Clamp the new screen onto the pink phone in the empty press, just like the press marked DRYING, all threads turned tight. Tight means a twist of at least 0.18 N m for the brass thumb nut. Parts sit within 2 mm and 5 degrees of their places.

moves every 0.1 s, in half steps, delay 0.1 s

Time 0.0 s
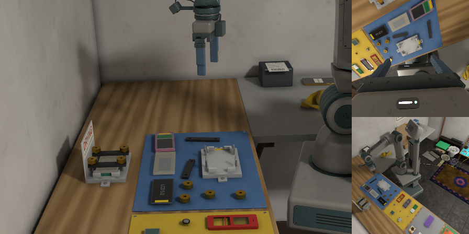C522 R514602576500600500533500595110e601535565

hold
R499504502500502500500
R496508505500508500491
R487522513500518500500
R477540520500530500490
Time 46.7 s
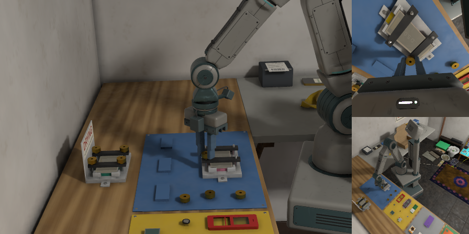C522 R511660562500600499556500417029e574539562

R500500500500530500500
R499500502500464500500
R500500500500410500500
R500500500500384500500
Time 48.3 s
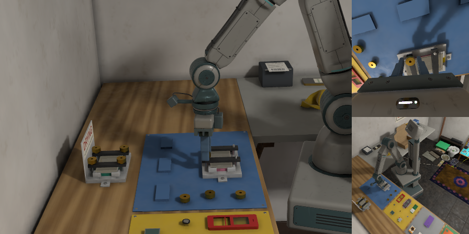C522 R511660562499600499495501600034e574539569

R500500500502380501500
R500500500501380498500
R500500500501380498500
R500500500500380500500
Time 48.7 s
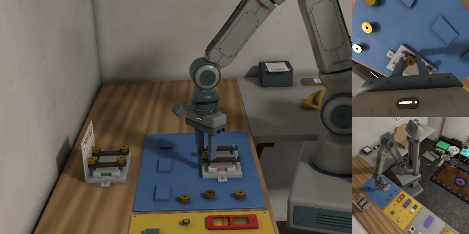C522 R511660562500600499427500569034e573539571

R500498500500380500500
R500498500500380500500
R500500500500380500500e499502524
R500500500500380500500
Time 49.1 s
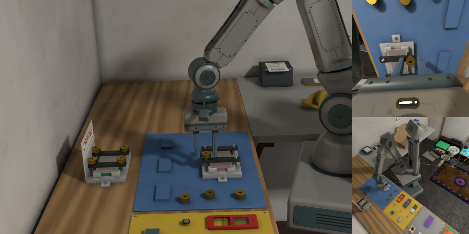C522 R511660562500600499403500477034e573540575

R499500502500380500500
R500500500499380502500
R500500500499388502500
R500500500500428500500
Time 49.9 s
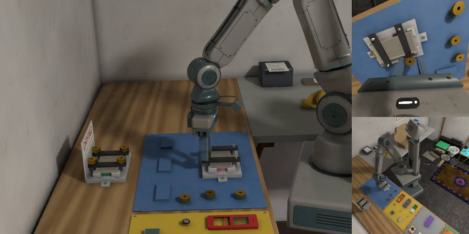C522 R511660562500600499475499403034e572541581

R500500500500548500482
R500500500500596500500
R501500498500618500500
R501500498500620500500
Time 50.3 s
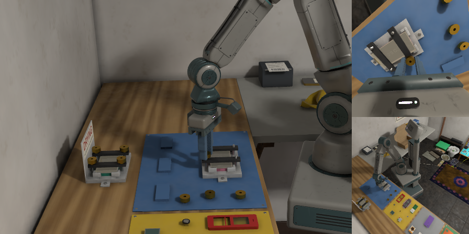C522 R511660562500600499445499417025e573540579

R501500498500620500500
R501500498500618500500
R501500498500618500500
R501500498500620500500
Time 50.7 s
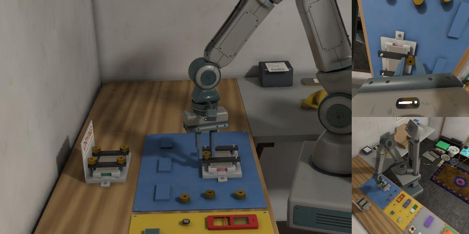C522 R511660562500600500400500499025e573540574

R500500500498620499500
R500500500498620499500
R500500500500620500500
R500500500500618500500
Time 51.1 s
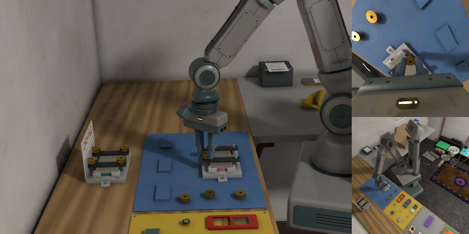C522 R511660562500600499435500576025e573539571

R500500500500618500500
R500500500500620500500
R500500500500620500500
R500500500500618500500
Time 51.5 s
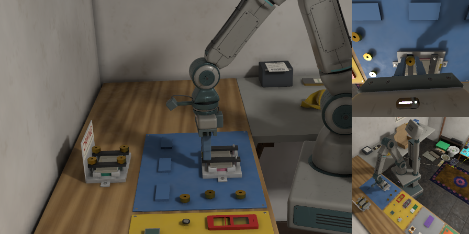C522 R511660562500600500516500599025e573539568

R500500500499618502500
R500500500499620502500
R500500500498620499500
R500500500498620499500
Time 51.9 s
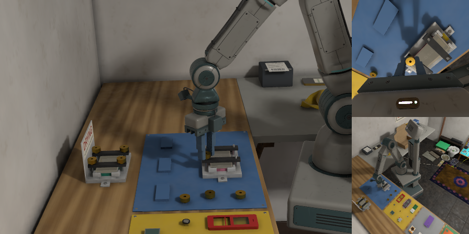C522 R511660562500600500580500561025e573539566

R500500500500620500500
R500500500500620500500
R500500500500618500500
R500500500500618500500
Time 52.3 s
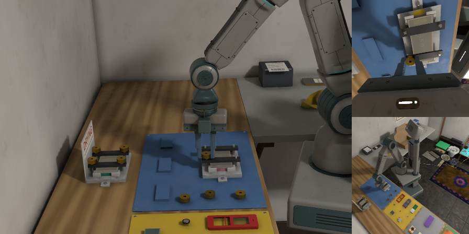C522 R511660562500600499597500478025e573539564

R500500500500620500500
R500500500500612500510
R501500498500576500500
R501500498500530500500
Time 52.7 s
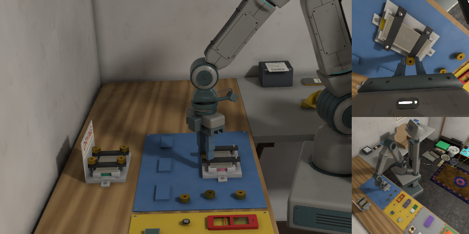C522 R511660562500600499548500412026e573539562

R500498500500464500500
R499498502500410500500
R500500500500384500500
R500500500500380500500
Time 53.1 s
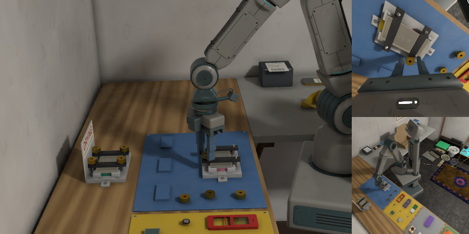C522 R511660562500600499570500429035e573539563

R500500500500380500500
R500500500500380500500
R502500501500380500500
R502500501500380500500
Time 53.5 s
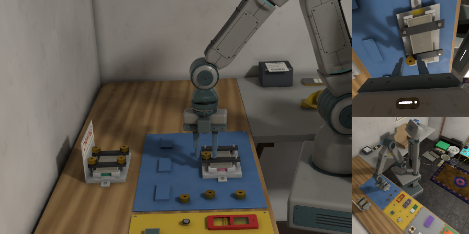C522 R511660562500600500600500497035e573539564

R500500500500380500500
R500500500500378500500
R500500500500380500500
R500500500500380500500
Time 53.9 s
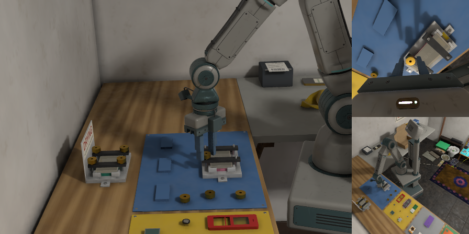C522 R511660562500600499566500575035e573539567

R500500500500380500500
R499500502500380500500
R499500502500380500500
R500500500500380500500
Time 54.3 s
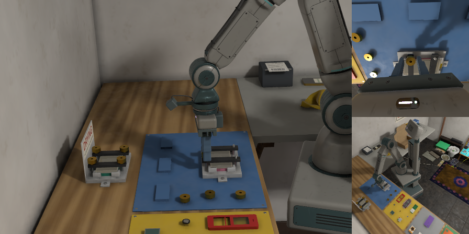C522 R511660562500600499474501596035e573539570

R500500500502380501500
R502500501502380501500
R500500500500380500500
R500500500500380500500
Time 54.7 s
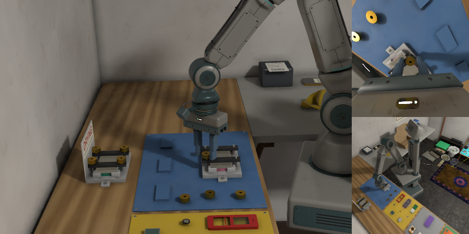C522 R511660562500600500409500542035e573539572

R500500500500380500500e500502523
R502500501500380500500
R499500502500380500500
R500500500500380500500
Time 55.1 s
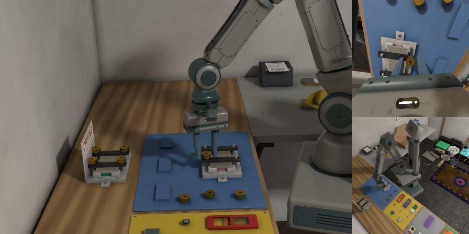C522 R511660562500600499406500467035e573540576

R500500500500380500500
R500500500500388500500
R500500500500428500500
R500500500500472500500
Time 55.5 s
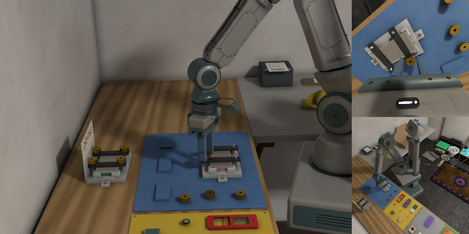C522 R511660562500600499463499407035e572541580

hold
hold
R500500500500550500482
R500500500500598500500
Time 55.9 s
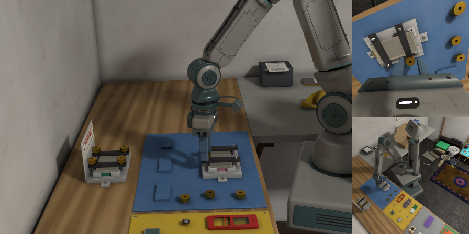C522 R511660562500600499472499404035e572541580

R500498500500618500500
R500498500500618500500
R500498500500618500500
R500498500500620500500
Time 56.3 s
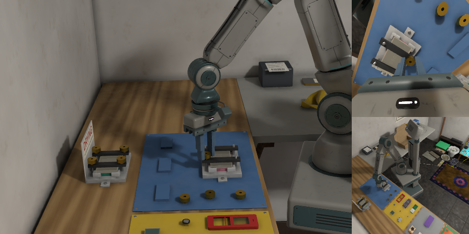C522 R511660562500600499415500448025e573540577

R500498500500620500500
R500498500500620500500
R500498500500618500500
R500498500500618500500
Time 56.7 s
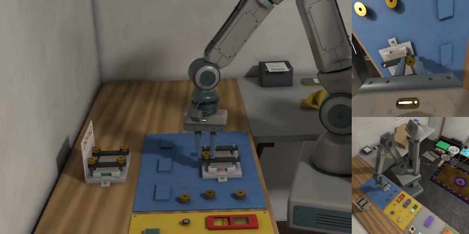C522 R511660562500600499409500542025e573540572

R500498500500620500500
R500498500500620500500
R500498500500620500500
R500498500500618500500
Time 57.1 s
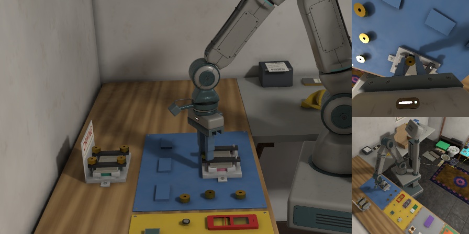C522 R511660562500600500463500593025e573539570

R500498500500618500500
R500498500500620500500
R500498500500620500500
R500498500499620502500
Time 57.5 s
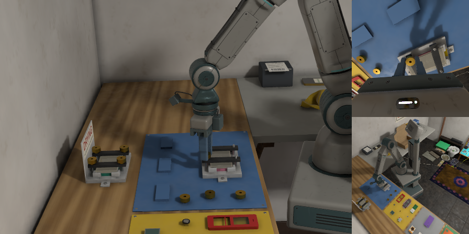C522 R511660562500600500547500588025e573539567

R500498500499618502500
R501498498500618500500
R501498498500620500500
R501498498499620502500
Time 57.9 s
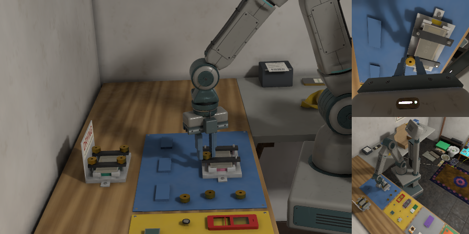C522 R511660562500600500599500511025e573539564

R500498500499620502500
R500498500499620502500
R500498500500618500500
R501498498498612499510
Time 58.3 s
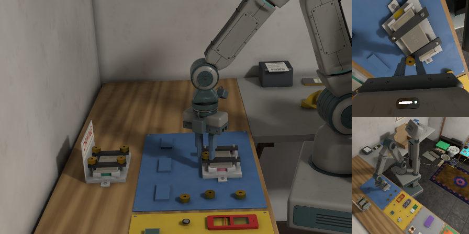C522 R511660562500600500579500439025e573539563

R501498498500576500509
R500498500500530500500
R500500500500464500500
R500500500500410500500
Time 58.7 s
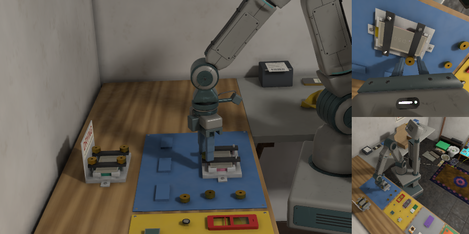C522 R511660562500600500538500408034e573539562

R500500500500384500500
R502500501500380500500
R502500501500380500500
R500500500500380500500
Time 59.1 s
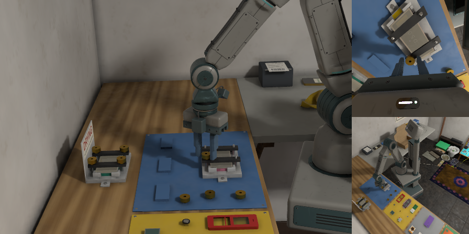C522 R511660562500600499594500465034e573539564

R500500500500380500500
R500500500500380500500
R500500500500380500500
R500500500500378500500
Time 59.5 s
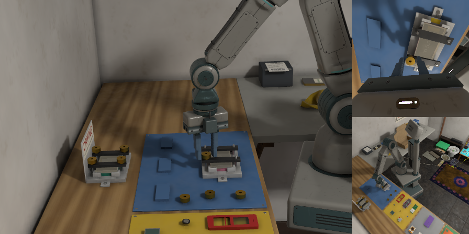C522 R511660562500600499587501550034e573539566

R499500502500378500500
R500500500500380500500
R500500500502380501500
R500500500502380501500
